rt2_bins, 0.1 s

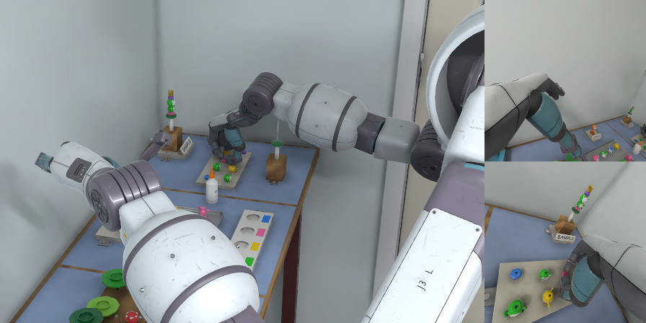R 747 -474 813, 1 -1 -100, 90 -43 2, 2, tips 24 40 134, 27 72 136, 9 54 93. L 635 252 1129, 27 -72 -63, -95 -10 -29, 119, tips 21 13 152, 30 -130 154, 6 -130 154. Base. Camera -76 1231 1762, 37 -81 -45, -91 -42 2

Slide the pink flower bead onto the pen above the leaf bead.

0 128 128 128 128 128 128 255 128 127 127 128 129 127 128 128 128 128 128 128 128 128 128 0 128 128 128 128 128 128 128 128 128 128 128 128
